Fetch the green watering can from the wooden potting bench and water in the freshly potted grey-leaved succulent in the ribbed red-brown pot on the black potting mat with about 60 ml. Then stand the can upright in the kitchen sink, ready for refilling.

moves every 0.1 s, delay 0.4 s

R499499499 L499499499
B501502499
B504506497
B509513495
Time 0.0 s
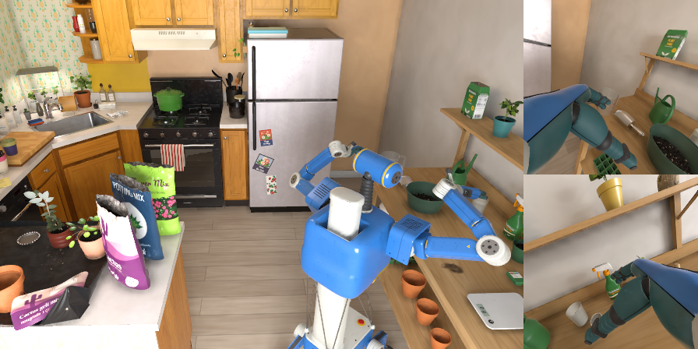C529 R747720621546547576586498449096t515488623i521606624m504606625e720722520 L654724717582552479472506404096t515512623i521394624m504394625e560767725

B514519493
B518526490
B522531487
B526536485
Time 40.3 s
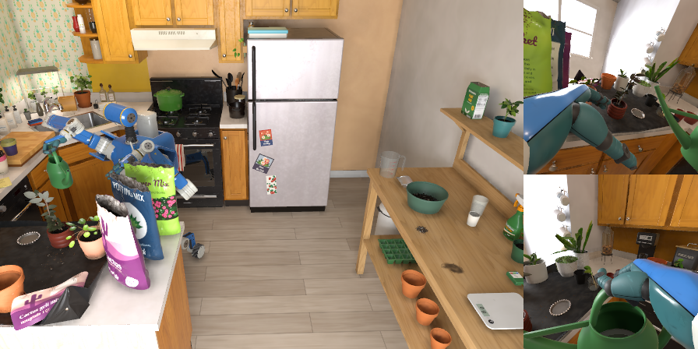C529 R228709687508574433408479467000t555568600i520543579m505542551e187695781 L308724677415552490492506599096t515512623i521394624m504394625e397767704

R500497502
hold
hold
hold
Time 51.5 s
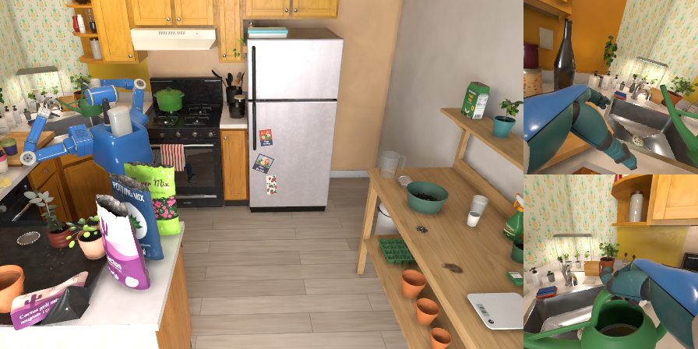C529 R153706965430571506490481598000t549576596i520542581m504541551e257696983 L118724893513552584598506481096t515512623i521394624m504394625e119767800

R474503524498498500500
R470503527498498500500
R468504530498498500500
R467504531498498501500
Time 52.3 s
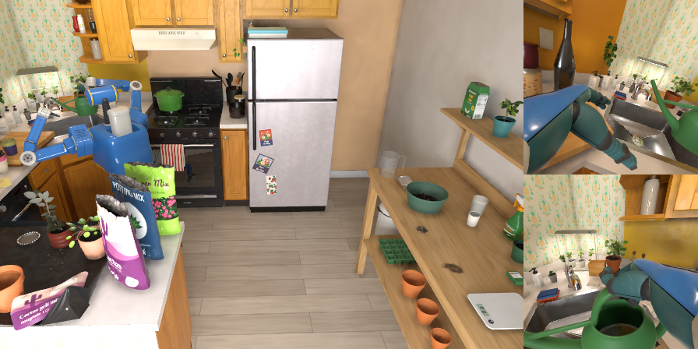C529 R135710980430571500486486598000t549576596i520542581m504541551e249701985 L118724893513553584598506481096t515512623i521394624m504394625e119767800

R467507530498498501500
R471516526498498501500
R477527521
R485537515
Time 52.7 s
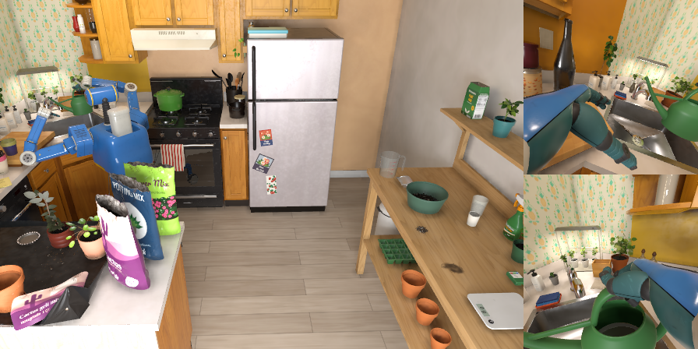C529 R120713993430571495482490598000t549576596i520542581m504541551e239705985 L118724893513553584598506481096t515512623i521394624m504394625e119767800

R491541510
R494544507
R495543506
R496544505
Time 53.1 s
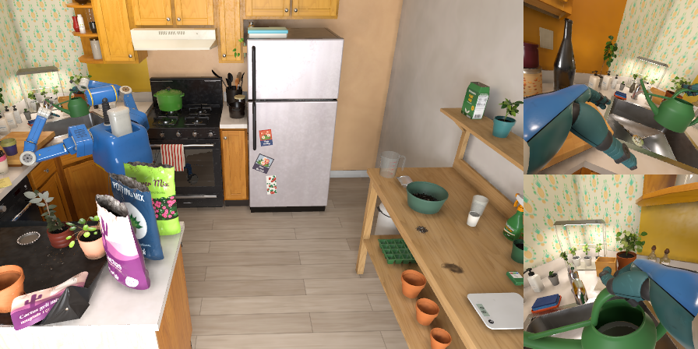C529 R107723999430571492480492598000t549576596i520542581m504541551e228711985 L118725893513553584598506481096t515512623i521394624m504394625e119767800

R496545505499500500500
R497544504
R499543503
R500542501
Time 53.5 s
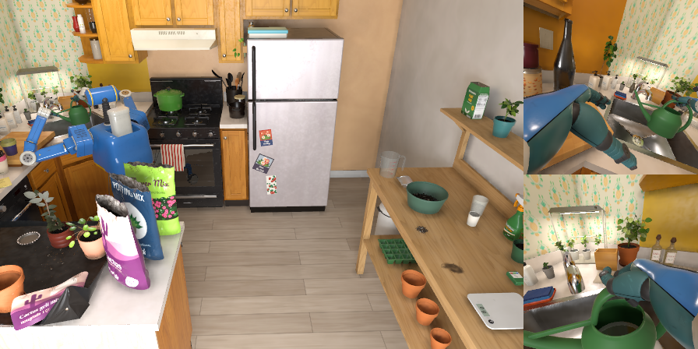C529 R103742999430571492480491598000t549576596i520542581m504541551e226720988 L118724893513553584598506481096t515512623i521394624m504394625e119767800

R500537501
R501530501
R502522501
R502516500e498508500
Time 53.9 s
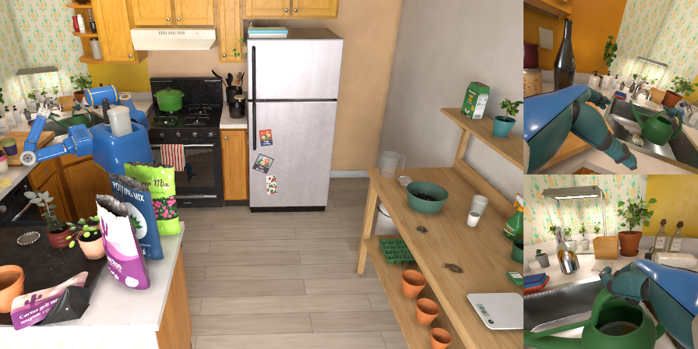C529 R101762999430571491480492598000t549576596i520542581m504541551e225729990 L118724893513553584598506481096t515512623i521394624m504394625e119767800

R502512500e496505499
R501504500e497503499
Re498501499
hold
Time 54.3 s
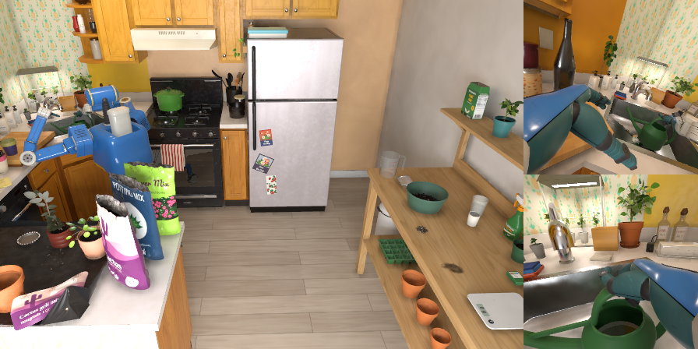C529 R101775999430571491480492598000t549576596i520542581m504541551e224736991 L118724893513553584598506481096t515512623i521394624m504394625e119767800

R503496499
hold
R502498499
R502500500
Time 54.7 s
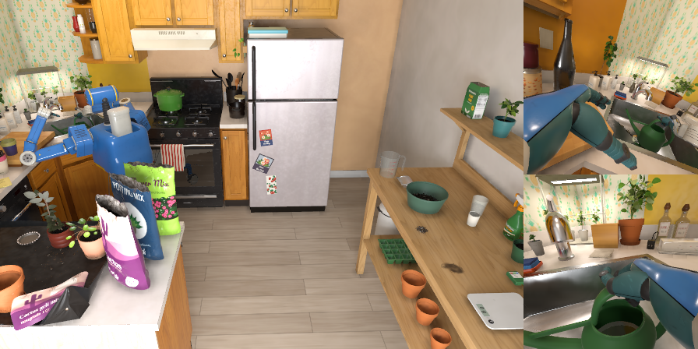C529 R100778999430571491480492598000t549576596i520542581m504541551e223737991 L118724893513553584598506481096t515512623i521394624m504394625e119767800

R502502500
R503503500
R503503499
R502503499
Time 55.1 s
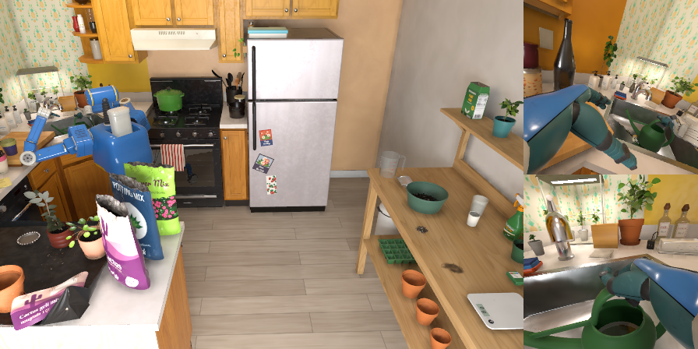C529 R101779999430571491480492598000t549576596i520542581m504541551e223737991 L118724893513552584598506481096t515512623i521394624m504394625e119767800

R502503499
R502503500
R502497499
hold
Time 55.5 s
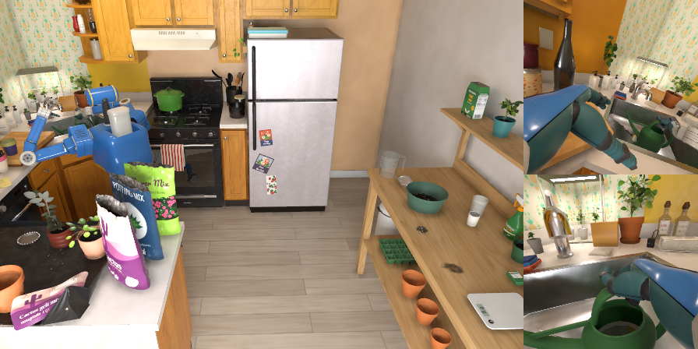C529 R101781999430571491480492598000t549576596i520542581m504541551e223738991 L118724893513552584598506481096t515512623i521394624m504394625e119767800

hold
hold
hold
R502497500
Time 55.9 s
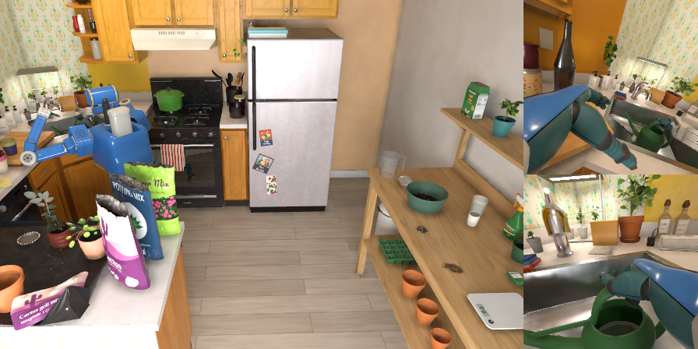C529 R101782999430571491480492598000t549576596i520542581m504541551e223739991 L118724893513552584598506481096t515512623i521394624m504394625e119767800

R502498500t504508495i502504493m501503509
R502498499t512517488i503525514m501515540
R503497497t512523482i503547521m500551560
R505496496t504517486i502553519m500568548
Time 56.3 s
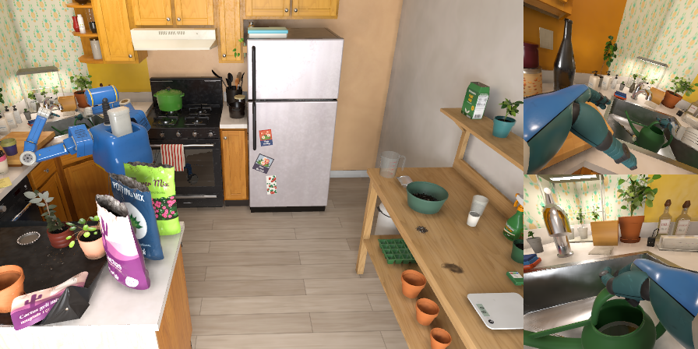C529 R101782999430571491480492598000t549576596i520542581m504541551e223739991 L118724893513552584598506481096t515512623i521394624m504394625e119767800

R506499496t501507493i500528510m500540522
R505500495t501500500i500500502m499506501
R504500495i500488501m500487499
R504499496i500489500m500491499
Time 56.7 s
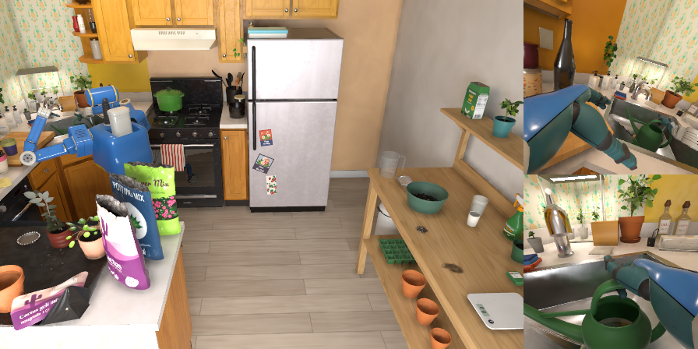C529 R101781999430571491480492598000t564594582i523574600m506566604e223739991 L118724893513552584598506481096t515512623i521394624m504394625e119767800

R504499497t501499500
R503499498
Rt500499500
Rm500499500
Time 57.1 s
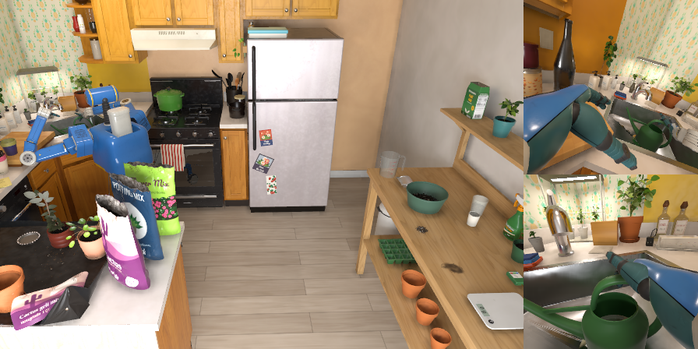C529 R103782999430571491480492598000t564596580i523584605m505587612e224739992 L118724893513552584598506481096t515512623i521394624m504394625e119767800

R502498500
R504492504
R507485509500500501500
R514478509
